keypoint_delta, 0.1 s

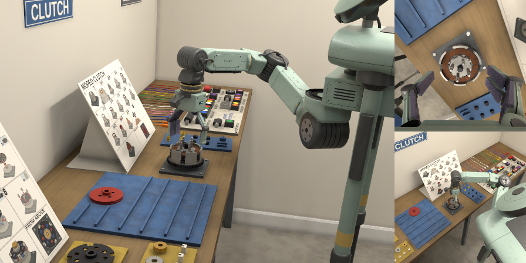R 3 506 1426, 0 100 0, -78 0 63, 105. Base. Camera 1426, 2 32 95, 100 -6 0

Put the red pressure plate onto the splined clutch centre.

R482478477499500500500500502 B500500500
